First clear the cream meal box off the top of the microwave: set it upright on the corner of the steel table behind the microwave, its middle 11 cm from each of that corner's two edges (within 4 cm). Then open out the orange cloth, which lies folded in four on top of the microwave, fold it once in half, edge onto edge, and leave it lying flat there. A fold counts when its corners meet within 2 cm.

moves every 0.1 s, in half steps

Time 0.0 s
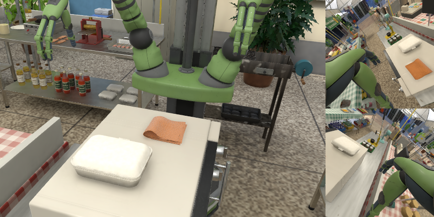C529 R426564457500600500474500403118t515472641i523610644m506610644e439503577 L552545429500600500526500597118t515527641i523390644m506390644e606500537

R500498502 L500498502
Rt500499500i500502499
Rt500493496i500509495m500505497
Rt500485491i500515490m500512492
Rt500482487i500516488m500519487
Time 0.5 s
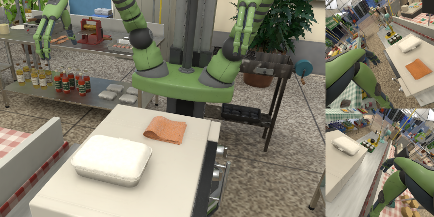C529 R426564457500600500474500403118t515462635i523621637m506618639e439503577 L552545429500600500526500597118t515527641i523390644m506390644e606500536

Rt500484487i500513490m500513490
Ri500511492m500513490
Rt500495495
hold
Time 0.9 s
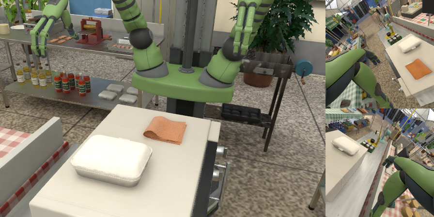C529 R426564457500600500474500403118t515449624i523634627m506634627e439503577 L552545429500600500526500597118t515527641i523390644m506390644e606500536

Rt501500500i500499500m500500501
R509502493498500498500t500506506i500493506m500493506
R521508475497502496500t500511511i500488510m500488510
R537516448495504491500i500488509m500488509
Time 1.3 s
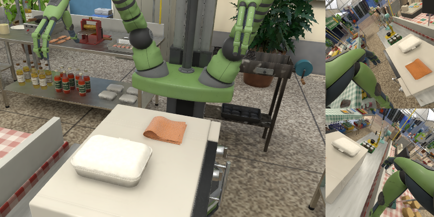C529 R428564455501600499474500403118t515455630i523628632m506628632e439503576 L552545429500600500526500597118t515527641i523390644m506390644e606500536

R552526424494506487500t500508506i500494504m500495504
R562532407492506485500i500496502m500497502
R569534400490506483500t500501500i500497501m500499500
R571534396490508483500t500499499i500499501m500498501 L503498504
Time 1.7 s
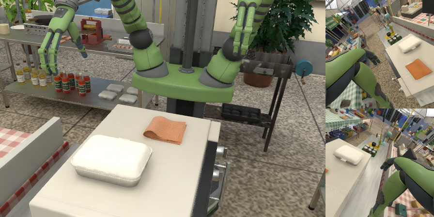C529 R439570439510599495470498405118t515463636i523620638m506621637e441507564 L552545429500600500526500597118t515527641i523390644m506390644e606500536

R571536396489508481500t500501500i500498501m500498501
R573536395489508481500t500507503i500494502m500496501
R571538396487508482500t500499499i500501500m500500501
R571536396488508484500i500502500m500501500
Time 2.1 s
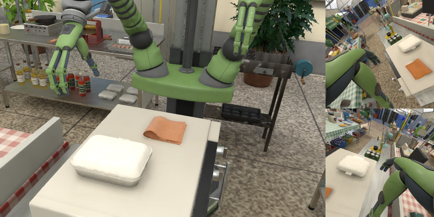C529 R451576421520597489466496406118t516467638i523618639m506619638e445515549 L552545429500600500526500597118t515527641i523390644m506390644e606500537

R573536395488508484500i500504499
R571536396490508483500
R573538395489508481500
R571536396489506481500
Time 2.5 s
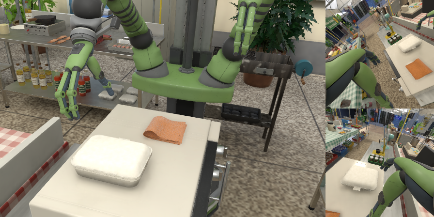C529 R463582403529594483461495408118t516466637i523620638m506620638e451526535 L552545429500600500526500597118t515527641i523390644m506390644e606500537

R569536400489506481500
R559530413490506485500
R547524433492506489500
R531514457493504493500
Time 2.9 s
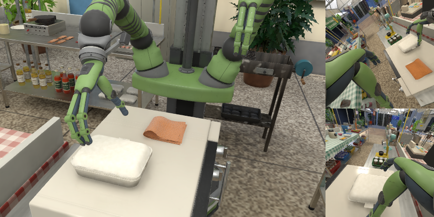C529 R472586389535591478458494409118t516466637i523620638m506620638e458540522 L552545429500600500526500597118t515527641i523390644m506390644e606500537

R515506480
hold
hold
hold
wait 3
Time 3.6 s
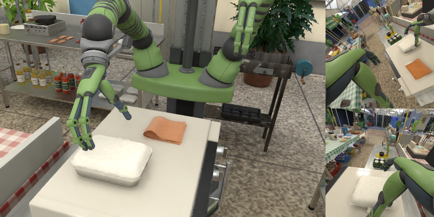C529 R474587386537590476457493410118t516466637i523620638m506620638e460543520 L552545429500600500526500597118t515527641i523390644m506390644e606500537

R499496506
hold
hold
hold
R502502502
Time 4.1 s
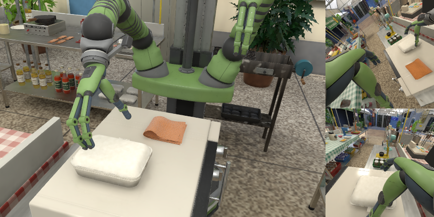C529 R474587387537590476457493410118t516466637i523620638m506620638e460543520 L552545429500600500526500597118t515527641i523390644m506390644e606500537

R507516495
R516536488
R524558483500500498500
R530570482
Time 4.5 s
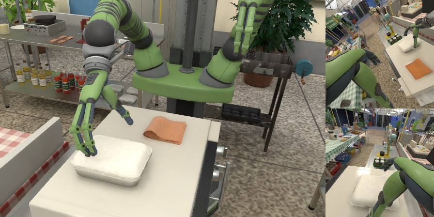C529 R476592385537590476457494410118t516466637i523620638m506620638e461546518 L552545429500600500526500597118t515527641i523390644m506390644e606500537

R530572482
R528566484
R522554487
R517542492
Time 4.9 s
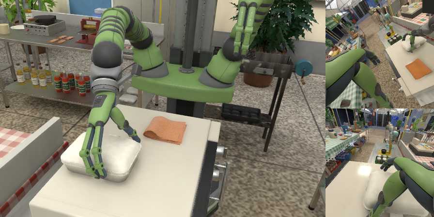C529 R480602382537590476457494410118t516466637i523620638m506620638e464552515 L552545429500600500526500597118t515527641i523390644m506390644e606500537

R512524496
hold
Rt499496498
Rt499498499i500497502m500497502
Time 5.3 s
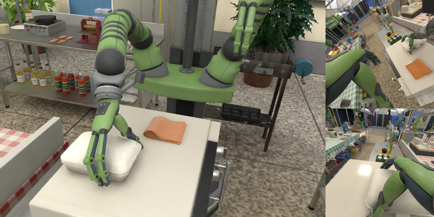C529 R482607381537590476457494410118t516465637i523620638m506620638e465554514 L552545429500600500526500597118t515527641i523390644m506390644e606500537

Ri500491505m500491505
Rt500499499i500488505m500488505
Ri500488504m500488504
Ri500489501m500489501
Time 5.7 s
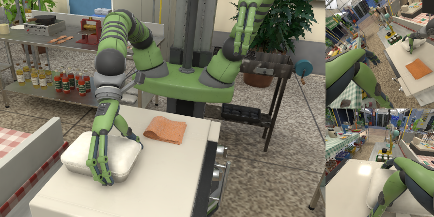C529 R482607381537590476457494410118t515465637i523609643m506609643e465554514 L552545429500600500526500597118t515527641i523390644m506390644e606500537

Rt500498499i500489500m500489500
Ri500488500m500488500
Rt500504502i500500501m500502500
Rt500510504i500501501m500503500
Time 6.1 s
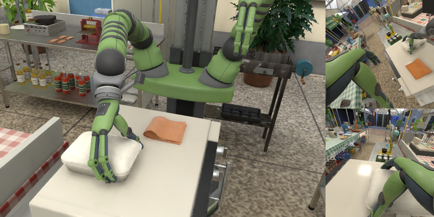C529 R482607380537590476457494410118t515464636i523598643m506599644e465554514 L552545429500600500526500597118t515527641i523390644m506390644e606500537

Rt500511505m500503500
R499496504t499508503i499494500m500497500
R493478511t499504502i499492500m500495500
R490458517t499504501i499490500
